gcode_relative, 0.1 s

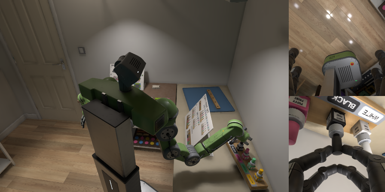R 577 -509 143, 63 -20 -75, 35 94 4, 11, tips 18 -12 145, 18 15 146, -18 5 142, -18 -5 142. L 78 543 95, 0 0 -100, 96 -30 0, 126, tips 18 74 147, 18 -74 147, -18 -74 147, -18 74 147. Base. Camera -474 -579 1061, 63 57 -54, 64 -76 -5

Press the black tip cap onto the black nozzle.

T1 G91 G1 X-0.1 Y0.3 Z-3.0 A0.0 B0.0 C0.0 S0.0
